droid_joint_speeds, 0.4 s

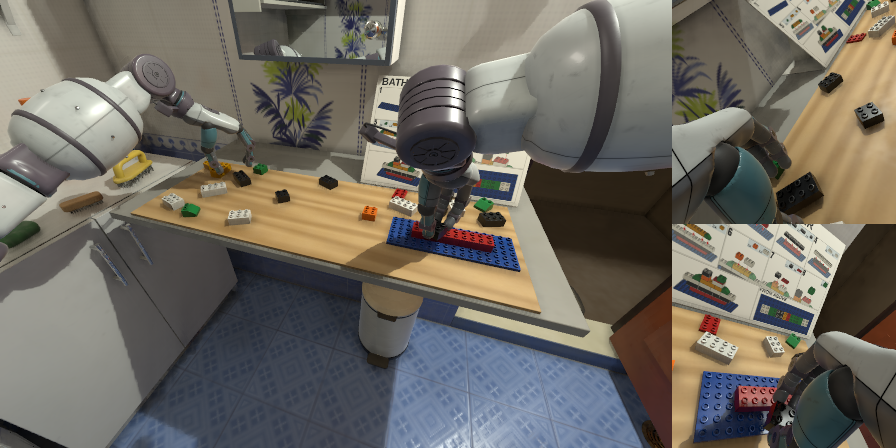R joints 154 33 -112 121 73 -95 122, 689 -94 83, 3 -4 -100, 79 -62 4, 25, tips 21 33 153, 33 79 154, 9 79 154. L joints 105 54 -47 74 90 -76 -31, 883 436 70, 4 -2 -100, -73 69 -4, 58, tips 21 -19 153, 34 -97 155, 9 -98 154. Torso joints 277. Base. Head 11 38. Camera 263 17 388, 77 16 -61, 20 -98 0

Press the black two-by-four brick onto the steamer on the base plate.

[-0.09, 0.56, 0.09, 0.07, -0.37, 0.55, -1.15, 0.91, 0.000, 0.000, 0.000, 0.000, 0.000, 0.000, 0.000, 0.000, 0.000, 0.00, 0.00, 0.00, 0.00, 0.00, 0.00, 0.00, 0.51, 0.000, 0.000, 0.000, 0.000, 0.000, 0.000, 0.000, 0.000, 0.000, -0.002, 0.000, 0.000, 0.000, 0.00, 0.00]
